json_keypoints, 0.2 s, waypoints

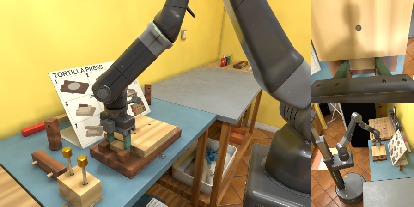R 561 116 50, 0 -2 -100, -99 13 0, 60. Base. Camera 202 556 429, 43 -83 -37, -88 -47 2
{"arm": {"points": [562.0, 119.1, 170.3, 601.1, 111.2, 50.3, 521.9, 121.7, 50.4]}, "base": [0.0, 0.0, 0.000]}

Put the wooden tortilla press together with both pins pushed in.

{"arm": {"points": [561.9, 118.8, 170.7, 610.8, 110.0, 50.6, 511.7, 123.0, 50.9]}}
